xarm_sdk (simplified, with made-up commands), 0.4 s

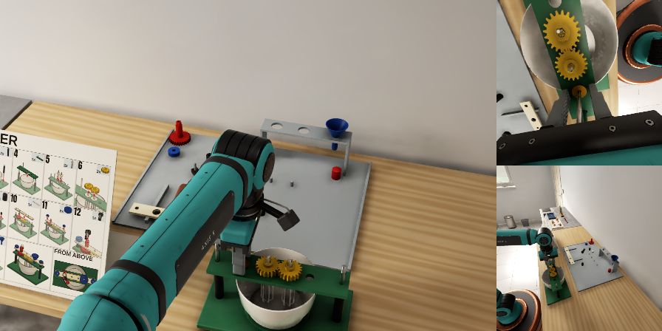R 486 -20 987, 0 1 -100, -99 -10 0, 33. Base. Camera -219 -282 1801, 74 26 -62, 33 -94 0
arm.set_servo_cartesian([485.6, -20.1, 987.0, 179.9, 0.5, -84.1])
arm.set_gripper_position(256)
base.move(0.0, 0.0, 0.0)

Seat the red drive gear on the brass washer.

arm.set_servo_cartesian([495.0, -13.5, 1068.0, 179.8, 0.5, -84.2])
base.move(0.0, 0.2, 0.0)
